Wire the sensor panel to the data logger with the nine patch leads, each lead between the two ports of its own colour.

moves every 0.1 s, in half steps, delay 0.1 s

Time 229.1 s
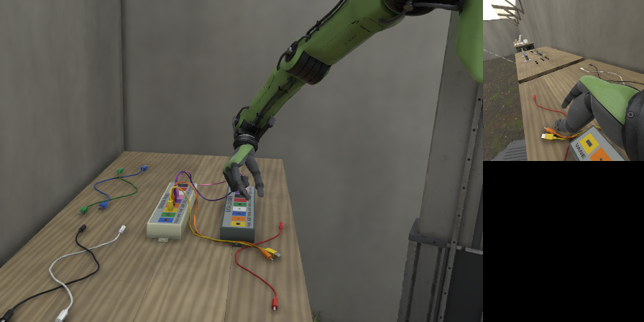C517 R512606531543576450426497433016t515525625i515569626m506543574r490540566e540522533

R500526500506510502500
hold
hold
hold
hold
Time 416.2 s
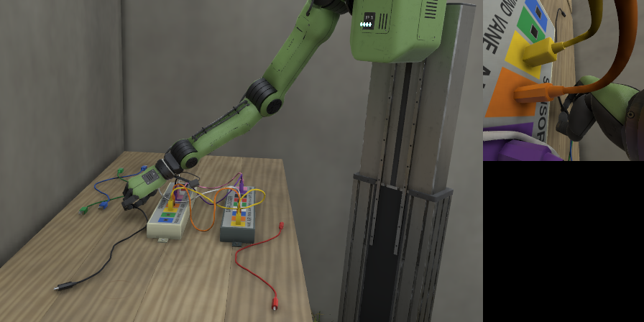C517 R425633574447578531444495418002t518534607i518557608m507545563r490542556e519554601

R462434542506490518500
R464442556510492516500
R469452568514494512500
R475464580518496508500
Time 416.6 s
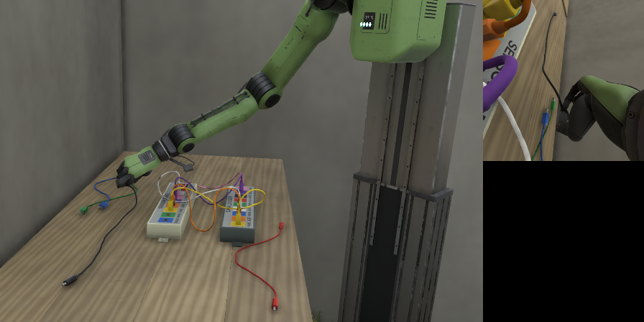C517 R417619584435569532450493413003t518534606i519557608m507545562r489543555e518551612

R479472586520500506500
R485482590520502502500
R491488592520502500500
R495492592520504500500
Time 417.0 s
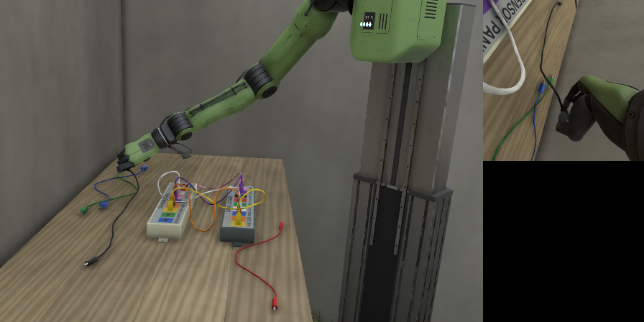C517 R413614603433562541451504413003t518534606i519557608m507545562r489543555e516545623

R497494592520506498500
R499498588520508496500
R499500582518510496500
R499500568514510498500
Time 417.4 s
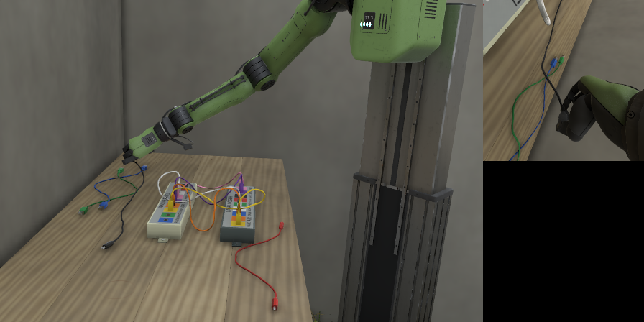C517 R413613623437556553447518417003t518534606i519557608m507545562r489543555e515540629

R498500550510508498500
R500498526
hold
hold
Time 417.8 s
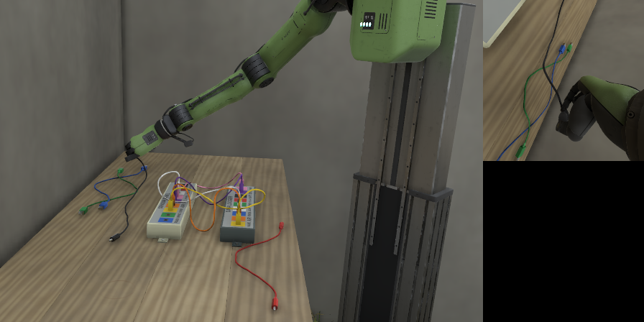C517 R413612633440554559444524421003t518534606i519557608m507545562r489543555e515538631

hold
hold
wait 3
R510498494488498502500
R520496492474494502500
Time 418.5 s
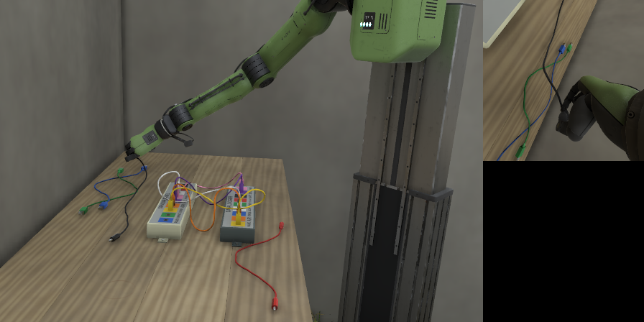C517 R413612632440554559444523421003t518534606i519557608m507545562r489543555e515538631

R530486492464490500500
R536476490458486496500
R540472490456484490500i502490494m500500501
R538470488458484486500t501512494i502488492
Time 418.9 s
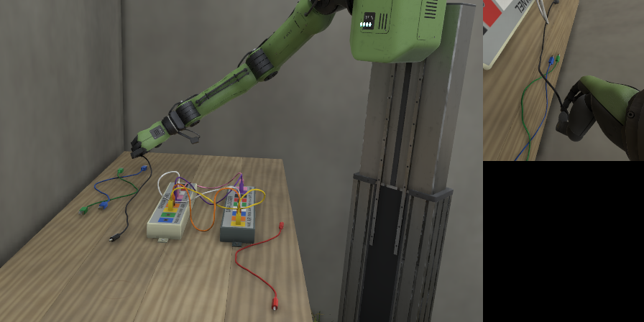C517 R419610630437567539450503414003t518534606i519557608m507545562r489543555e518532640

R536472486458486482500t501514493i501487491
R536476488458490478500t502515492i501485490
R534480490458496476500t503517491i501484489
R532482490458500476500t503516492
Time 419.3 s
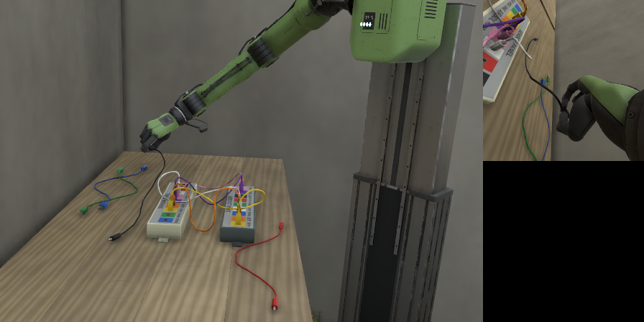C517 R427605626444582509457480412002t517535606i522557608m507545563r489543555e518523648

R530484490458504474500t503512494i502488492m500500499r500501500
R530488490460506474500t501509495i502491494
R528490488462508472500
R528492490462510472500
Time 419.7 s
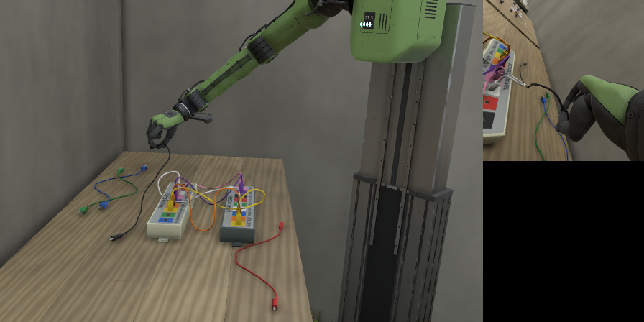C517 R434602622460590483450462422003t518534607i518557608m507545562r489544555e518521649

R528492492462510472500t501509496
R528494492462510472500
R528496492464512470500
R528500492466514470500
